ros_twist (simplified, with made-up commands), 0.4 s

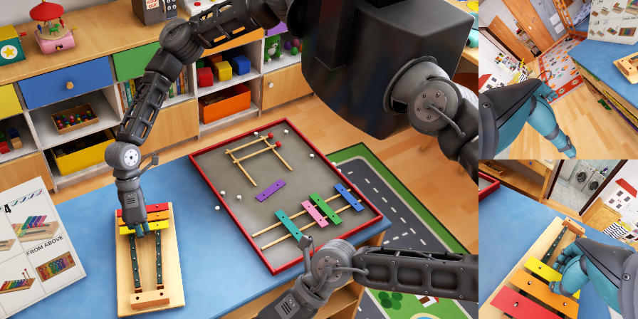R 513 -205 53, -8 -14 -99, 32 93 -16, 25, tips 16 26 124, 24 66 125, 7 66 126, -10 43 56. L 429 319 239, 0 0 -100, -100 0 0, 96, tips 15 12 123, 21 -106 124, 4 -106 125, -13 -107 122. Camera 716 664 1171, -36 -61 -71, -86 50 1

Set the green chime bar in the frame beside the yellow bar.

right_twist: {linear: {x: 0.000, y: 0.000, z: 0.007}, angular: {x: 0.00, y: 0.00, z: 0.00}}
right_gripper: {position: 0.026}
right_thumb: {thumb_x: -0.003, thumb_y: 0.000, thumb_z: 0.000}
right_index: {index_x: 0.000, index_y: 0.000, index_z: 0.000}
right_middle: {middle_x: 0.000, middle_y: 0.004, middle_z: 0.000}
right_ring: {ring_x: 0.000, ring_y: -0.008, ring_z: 0.016}
left_twist: {linear: {x: 0.000, y: 0.000, z: 0.000}, angular: {x: 0.00, y: 0.00, z: 0.00}}
left_gripper: {position: 0.096}
left_thumb: {thumb_x: 0.000, thumb_y: 0.000, thumb_z: 0.000}
left_index: {index_x: 0.000, index_y: 0.000, index_z: 0.000}
left_middle: {middle_x: 0.000, middle_y: 0.000, middle_z: 0.000}
left_ring: {ring_x: 0.000, ring_y: 0.000, ring_z: 0.000}
